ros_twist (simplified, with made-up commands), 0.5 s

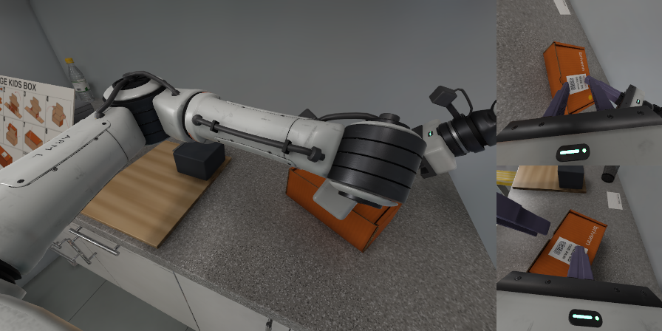R 611 -37 121, 9 66 -74, 99 -13 0, 0. L 524 -4 165, 76 -2 -65, 60 -35 72, 50. Base. Head 25 38. Camera 148 36 444, 71 33 -62, 42 -91 0

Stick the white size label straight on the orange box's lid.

right_twist: {linear: {x: -0.027, y: 0.015, z: -0.025}, angular: {x: 0.00, y: 0.00, z: 0.00}}
right_gripper: {position: 0.000}
left_twist: {linear: {x: -0.047, y: 0.134, z: 0.061}, angular: {x: 0.01, y: -0.01, z: -0.42}}
left_gripper: {position: 0.050}
cmd_vel: {linear: {x: 0.000, y: 0.000}, angular: {z: 0.000}}
head: {pan: 0.00, tilt: 0.00}
